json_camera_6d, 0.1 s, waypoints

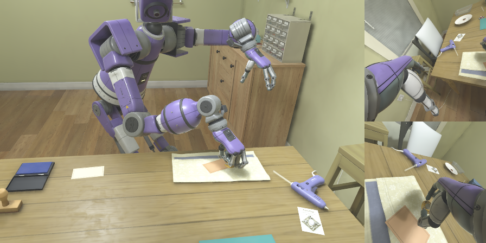R 168 151 947, -3 89 46, 70 35 -62, 17, tips 17 24 107, 17 68 108, 6 44 67, -10 41 59. L 296 -151 1106, -3 88 47, -79 -31 52, 96, tips 15 12 123, 21 -106 124, 4 -106 125, -13 -107 122. Camera 612, 3 -88 -47
{"right": {"position": [0.168, 0.151, 0.947], "rotation": [0.715, -0.307, 0.628, 0.698, 0.350, -0.625], "gripper": 0.017, "thumb": [0.017, 0.024, 0.107], "index": [0.017, 0.068, 0.108], "middle": [0.006, 0.044, 0.067], "ring": [-0.010, 0.041, 0.059]}, "left": {"position": [0.296, -0.151, 1.106], "rotation": [-0.609, 0.355, -0.709, -0.792, -0.312, 0.525], "gripper": 0.096, "thumb": [0.015, 0.012, 0.123], "index": [0.021, -0.106, 0.124], "middle": [0.004, -0.106, 0.125], "ring": [-0.013, -0.107, 0.122]}}

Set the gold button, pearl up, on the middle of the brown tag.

{"right": {"position": [0.139, 0.138, 0.986], "rotation": [0.706, -0.312, 0.635, 0.707, 0.356, -0.611], "gripper": 0.002, "thumb": [0.017, 0.028, 0.106], "index": [0.018, 0.064, 0.107], "middle": [0.006, 0.045, 0.065], "ring": [-0.010, 0.042, 0.058]}, "left": {"position": [0.296, -0.151, 1.106], "rotation": [-0.609, 0.356, -0.709, -0.792, -0.311, 0.525], "gripper": 0.096, "thumb": [0.015, 0.012, 0.123], "index": [0.021, -0.106, 0.124], "middle": [0.004, -0.106, 0.125], "ring": [-0.013, -0.107, 0.122]}}
